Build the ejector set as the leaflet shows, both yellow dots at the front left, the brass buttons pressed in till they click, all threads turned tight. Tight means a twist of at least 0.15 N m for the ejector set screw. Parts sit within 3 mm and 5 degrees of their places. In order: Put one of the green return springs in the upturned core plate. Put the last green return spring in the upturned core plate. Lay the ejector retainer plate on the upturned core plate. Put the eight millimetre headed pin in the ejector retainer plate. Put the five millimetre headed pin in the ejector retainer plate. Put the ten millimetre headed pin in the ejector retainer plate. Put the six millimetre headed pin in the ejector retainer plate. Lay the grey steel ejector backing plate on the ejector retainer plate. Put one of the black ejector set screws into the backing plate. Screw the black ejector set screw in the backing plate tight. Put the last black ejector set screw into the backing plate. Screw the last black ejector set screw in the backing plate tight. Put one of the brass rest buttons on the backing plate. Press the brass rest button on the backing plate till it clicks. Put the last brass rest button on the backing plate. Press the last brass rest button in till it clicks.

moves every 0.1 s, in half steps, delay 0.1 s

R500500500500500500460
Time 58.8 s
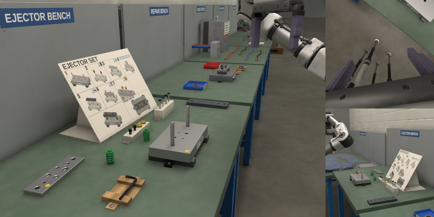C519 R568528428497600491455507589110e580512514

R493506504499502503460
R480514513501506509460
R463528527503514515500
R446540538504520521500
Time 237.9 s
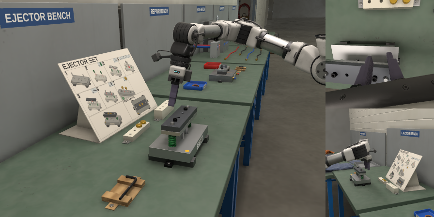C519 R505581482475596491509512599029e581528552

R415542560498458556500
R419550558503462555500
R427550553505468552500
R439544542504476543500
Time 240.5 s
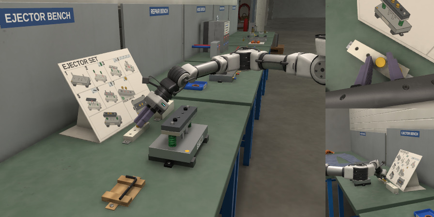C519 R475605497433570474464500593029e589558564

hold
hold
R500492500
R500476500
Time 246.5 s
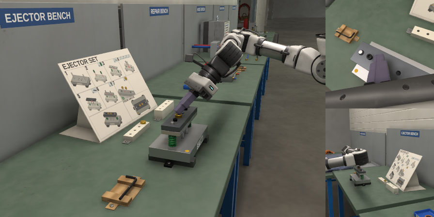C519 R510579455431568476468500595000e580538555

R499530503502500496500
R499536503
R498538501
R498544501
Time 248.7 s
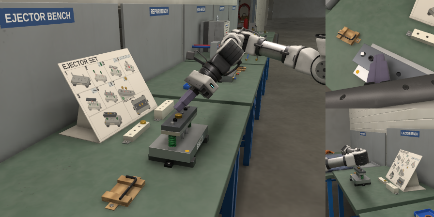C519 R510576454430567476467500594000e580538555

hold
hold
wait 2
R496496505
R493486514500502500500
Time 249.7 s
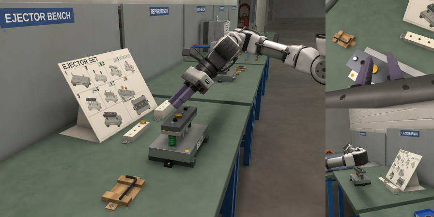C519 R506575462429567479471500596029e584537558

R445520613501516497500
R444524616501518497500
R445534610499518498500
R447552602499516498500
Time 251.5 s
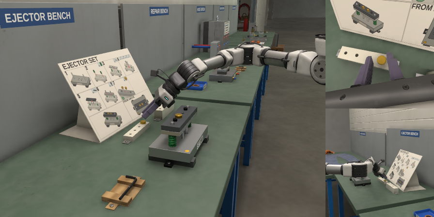C519 R481600506428569496494500600029e593553567

R489528498
R496522501
R500510500
hold
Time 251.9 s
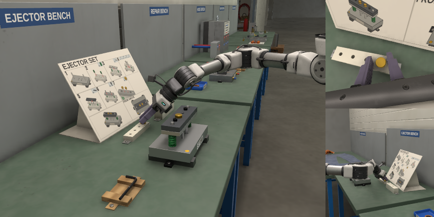C519 R478605506428569496494500600029e591556566

hold
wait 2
R500500500502500499471
hold
hold
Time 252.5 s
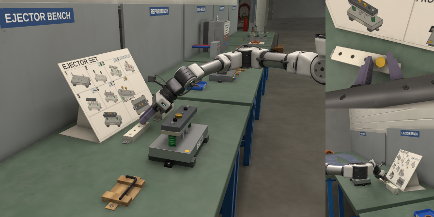C519 R479605506428570496494500600029e591556565

hold
hold
hold
hold
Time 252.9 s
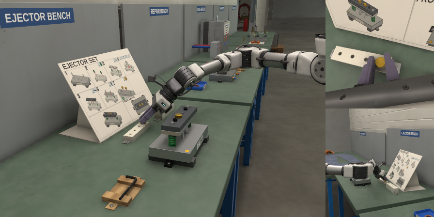C519 R479605506428570496494500600020e591556565

hold
R500492500
R500478500
R507458493
R521442481
R537432469
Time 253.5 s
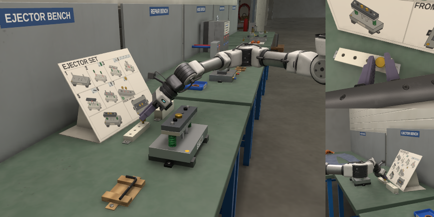C519 R479602506428570496494500600020e591553566

R549428458500498500500
R556432447e508452502
R559438440500496500500
R560448432500496500500
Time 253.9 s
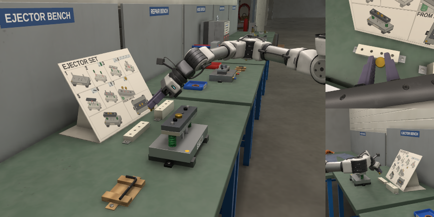C519 R487588498428570496494500600020e592545566

R562458426500494500500
R562470419500494500500
R559480416500492500500
R556486418500492500500
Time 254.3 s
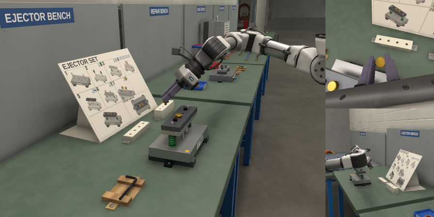C519 R502577481428569493490500599020e590538564

R550488427500492500500
R536498445500494500500
R521512470
R508518487
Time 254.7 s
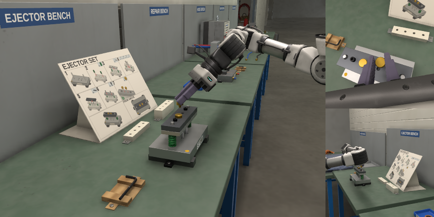C519 R512574466429569489485500599020e585535558

hold
hold
hold
hold
hold
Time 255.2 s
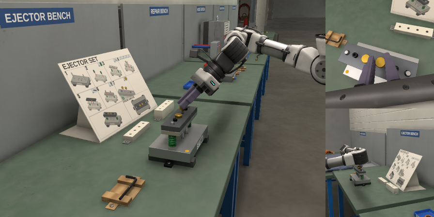C519 R513577464429569489484500599020e584536557

R500508500
R500514500e501498502
R500518500e500500500
R501514502e499508503
R498514501e498508501
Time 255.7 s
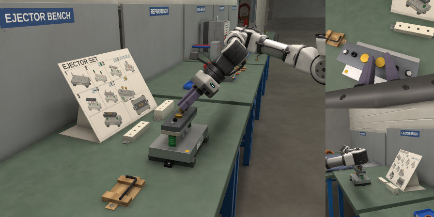C519 R513578464429569489484500599020e584536557

hold
hold
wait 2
R498500501500500500510
R498500501500500500507
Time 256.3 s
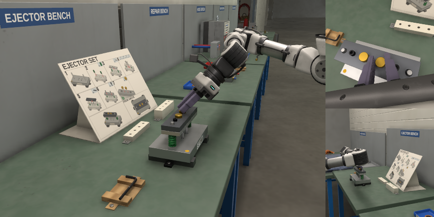C519 R514580464429569489484500599020e583537557

hold
hold
R500498500
R502490499
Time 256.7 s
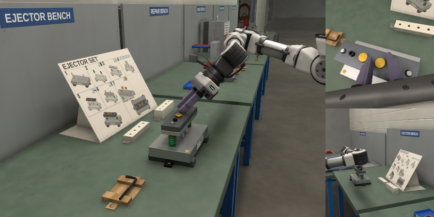C519 R513580465429569489484500599027e583537558

R502484499
R503486501
R501494502
hold
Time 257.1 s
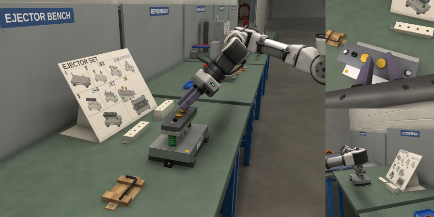C519 R514578465429569489484500599027e584536558

hold
R499500498500500500473
hold
R500500500
hold
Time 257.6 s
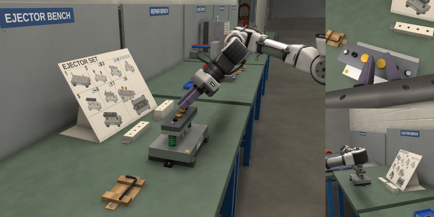C519 R513578464429569489484500599014e584535557

hold
hold
R500504500
R500508500
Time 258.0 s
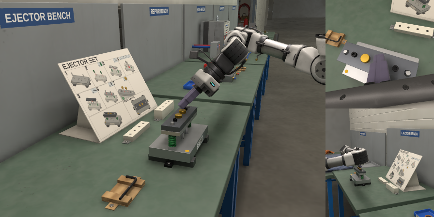C519 R514578465429569489484500599000e584535558

R500512500
R500512500
R500516500
R500520500
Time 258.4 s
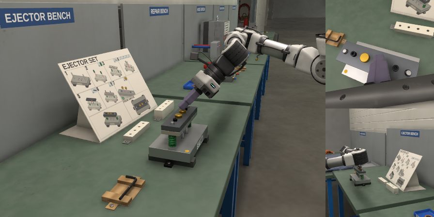C519 R514579464428569488484500599000e584536558

R498524501
R498528501
R498532501
R498538501
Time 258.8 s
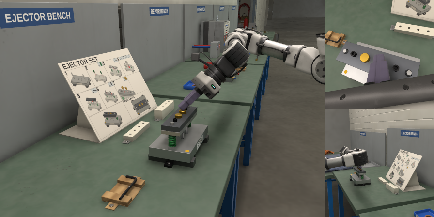C519 R514579464427567488484500599000e584537558

R499542503
R499548503
R494504499501500497500
R494504499501500497500
